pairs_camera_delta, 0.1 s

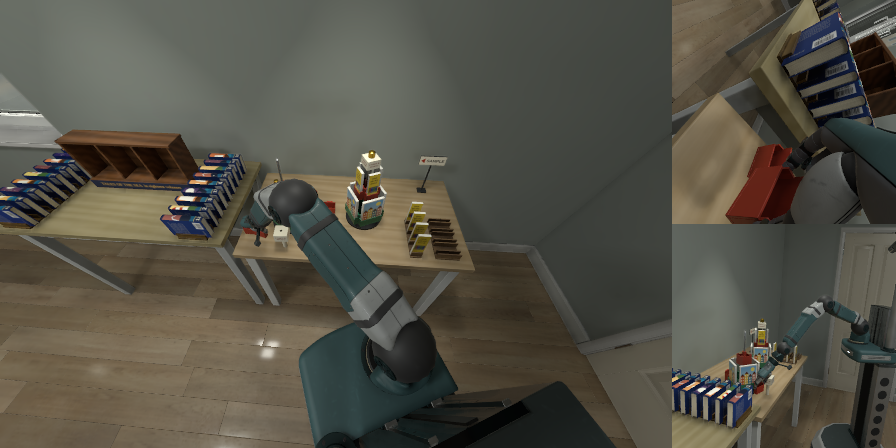R -340 23 981, 13 31 94, -94 -27 22, 36, tips 16 11 125, 15 79 125, 6 44 67. Base. Head -19 50. Camera 873, 0 -64 -77

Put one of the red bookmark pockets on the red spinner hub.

position x=+11 y=-58 z=-35 rotation rx=+0.0 ry=+1.2 rz=+1.4 grip=-15 thumb thumb_x=+1 thumb_y=+15 thumb_z=-1 index index_x=+1 index_y=-14 index_z=-2 middle middle_x=+0 middle_y=+0 middle_z=-2 | base forward=+0 left=+0 turn_left=+0.0 | head pan=-0.1 tilt=+0.0
